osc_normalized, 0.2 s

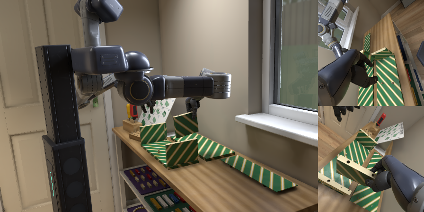R 541 57 987, -4 -1 -100, 13 99 -2, 4, tips 15 32 124, 16 57 125, 6 45 63, -10 43 56, -22 41 51. L 371 202 1024, 19 -3 -98, -20 98 -6, 19, tips 15 -23 125, 15 -70 126, 7 -44 74, -10 -40 65, -22 -39 59. Base. Camera -354 -1017 1330, 53 82 -20, 83 -55 -6

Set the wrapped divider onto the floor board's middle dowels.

[-0.027, 0.282, -0.097, 0.012, 0.022, -0.035, 1.00, 0.000, 0.000, 0.000, 0.000, 0.000, 0.000, 0.000, 0.000, 0.000, 0.000, 0.000, 0.000, 0.000, 0.000, 0.000, 0.010, 0.032, -0.035, 0.022, -0.083, -0.186, 0.60, 0.000, 0.000, 0.000, 0.000, 0.000, 0.000, 0.000, 0.000, 0.000, 0.000, 0.000, 0.000, 0.000, 0.000, 0.000, 0.000, 0.000, 0.000]
